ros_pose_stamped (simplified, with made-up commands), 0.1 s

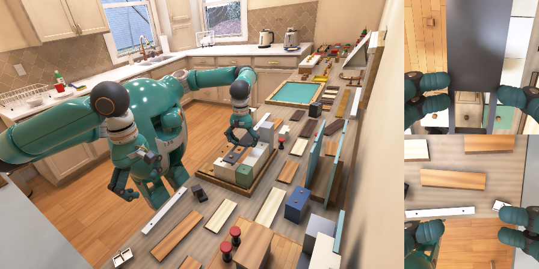R 401 -363 279, 1 0 -100, 1 -100 0, 49, tips 0 -34 131, 12 32 131, -12 32 132. L 452 77 147, -1 0 -100, 100 -1 -1, 43, tips 0 32 130, 12 -27 131, -12 -27 131. Base. Camera 784 -564 639, -55 66 -51, 81 57 -13
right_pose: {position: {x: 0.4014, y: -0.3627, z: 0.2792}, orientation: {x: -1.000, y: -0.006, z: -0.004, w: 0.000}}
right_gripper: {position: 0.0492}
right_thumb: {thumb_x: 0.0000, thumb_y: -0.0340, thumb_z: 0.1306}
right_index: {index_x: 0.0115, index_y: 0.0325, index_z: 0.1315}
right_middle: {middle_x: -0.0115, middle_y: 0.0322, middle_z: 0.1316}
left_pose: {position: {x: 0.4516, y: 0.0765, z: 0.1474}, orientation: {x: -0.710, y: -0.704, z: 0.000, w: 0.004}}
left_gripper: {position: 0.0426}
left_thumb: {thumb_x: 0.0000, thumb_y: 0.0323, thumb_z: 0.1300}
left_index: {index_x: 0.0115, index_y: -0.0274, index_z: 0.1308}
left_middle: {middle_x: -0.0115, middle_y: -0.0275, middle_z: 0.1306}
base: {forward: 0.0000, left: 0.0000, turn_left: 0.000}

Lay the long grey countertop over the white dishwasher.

right_pose: {position: {x: 0.4013, y: -0.3627, z: 0.2793}, orientation: {x: -1.000, y: -0.005, z: -0.004, w: 0.001}}
right_gripper: {position: 0.0489}
right_thumb: {thumb_x: 0.0000, thumb_y: -0.0341, thumb_z: 0.1312}
right_index: {index_x: 0.0115, index_y: 0.0328, index_z: 0.1317}
right_middle: {middle_x: -0.0115, middle_y: 0.0325, middle_z: 0.1316}
left_pose: {position: {x: 0.4516, y: 0.0765, z: 0.1314}, orientation: {x: -0.710, y: -0.704, z: 0.000, w: 0.001}}
left_gripper: {position: 0.0276}
left_thumb: {thumb_x: 0.0000, thumb_y: 0.0269, thumb_z: 0.1277}
left_index: {index_x: 0.0115, index_y: -0.0227, index_z: 0.1289}
left_middle: {middle_x: -0.0115, middle_y: -0.0228, middle_z: 0.1294}
